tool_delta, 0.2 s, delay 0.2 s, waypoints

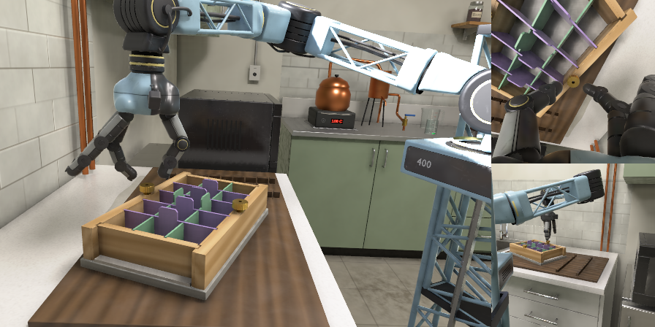R -175 196 648, -1 100 -1, -95 -1 -33, 37, tips 0 -32 175, 30 123 159, 0 28 178, -30 119 162. Camera 331, 2 26 96, 100 -6 0

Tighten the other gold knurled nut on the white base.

R501498526498499500496t500502500i500502498m500497500r500505496
